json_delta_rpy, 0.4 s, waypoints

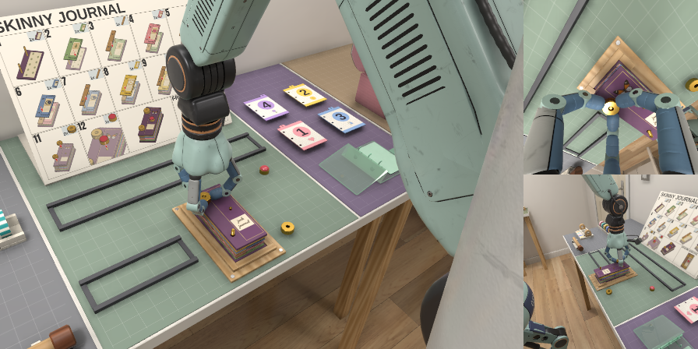R 449 -8 47, 0 -1 -100, -98 -20 0, 19, tips 0 -18 132, 17 7 133, -13 11 132. Base. Camera -40 278 582, 59 -50 -64, -59 -80 7

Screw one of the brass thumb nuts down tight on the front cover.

{"arm": {"position": {"x": 0.0, "y": -0.1, "z": 0.0}, "rotation": {"roll": 0.0, "pitch": 0.0, "yaw": -0.6}, "grip": 0.23, "thumb": {"thumb_x": 0.0, "thumb_y": -6.6, "thumb_z": 0.0}, "index": {"index_x": 4.8, "index_y": 4.5, "index_z": 0.0}, "middle": {"middle_x": -7.1, "middle_y": 2.2, "middle_z": 0.1}}, "base": {"forward": -0.2, "left": -0.2, "turn_left": 0.0}}
